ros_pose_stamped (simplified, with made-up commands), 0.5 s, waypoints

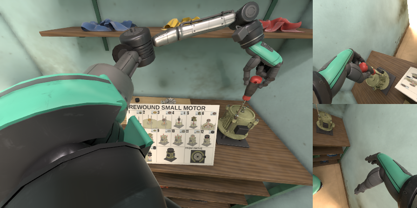R 259 -376 481, 0 0 -100, 99 14 0, 96, tips 15 -12 123, 21 106 124, 4 106 125, -13 107 122, -28 104 102. L 543 182 385, 10 -3 -99, -32 95 -6, 14, tips 15 -27 124, 15 -67 125, 7 -45 63, -10 -43 56, -22 -42 51. Base. Head 57 39. Camera 50 72 586, 42 65 -63, 84 -55 -1
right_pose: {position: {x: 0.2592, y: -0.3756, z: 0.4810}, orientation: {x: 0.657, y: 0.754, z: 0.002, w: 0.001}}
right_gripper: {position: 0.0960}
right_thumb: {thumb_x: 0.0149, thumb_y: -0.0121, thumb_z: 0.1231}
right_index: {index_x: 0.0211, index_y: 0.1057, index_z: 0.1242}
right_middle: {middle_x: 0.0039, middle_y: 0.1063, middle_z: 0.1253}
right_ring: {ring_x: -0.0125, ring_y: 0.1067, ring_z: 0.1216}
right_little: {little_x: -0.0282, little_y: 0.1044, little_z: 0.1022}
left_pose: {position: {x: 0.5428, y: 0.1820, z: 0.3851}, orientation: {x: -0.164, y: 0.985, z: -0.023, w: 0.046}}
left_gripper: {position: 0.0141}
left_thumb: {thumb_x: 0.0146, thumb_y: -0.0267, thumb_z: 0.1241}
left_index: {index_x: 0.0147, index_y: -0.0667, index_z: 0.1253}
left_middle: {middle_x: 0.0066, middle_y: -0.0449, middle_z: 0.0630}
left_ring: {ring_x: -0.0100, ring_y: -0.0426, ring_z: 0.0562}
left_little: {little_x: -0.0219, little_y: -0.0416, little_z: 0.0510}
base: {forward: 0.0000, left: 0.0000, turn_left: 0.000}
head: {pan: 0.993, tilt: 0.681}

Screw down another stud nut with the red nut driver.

right_pose: {position: {x: 0.2595, y: -0.3753, z: 0.4812}, orientation: {x: 0.657, y: 0.754, z: 0.002, w: 0.001}}
left_pose: {position: {x: 0.5430, y: 0.1808, z: 0.3855}, orientation: {x: 0.309, y: 0.950, z: 0.035, w: 0.042}}
left_gripper: {position: 0.0000}
left_thumb: {thumb_x: 0.0183, thumb_y: -0.0637, thumb_z: 0.1081}
left_index: {index_x: 0.0218, index_y: -0.0295, index_z: 0.1072}
left_middle: {middle_x: 0.0065, middle_y: -0.0452, middle_z: 0.0634}
left_ring: {ring_x: -0.0105, ring_y: -0.0424, ring_z: 0.0568}
left_little: {little_x: -0.0213, little_y: -0.0411, little_z: 0.0515}
base: {forward: 0.0001, left: 0.0000, turn_left: 0.001}
head: {pan: 0.992, tilt: 0.681}
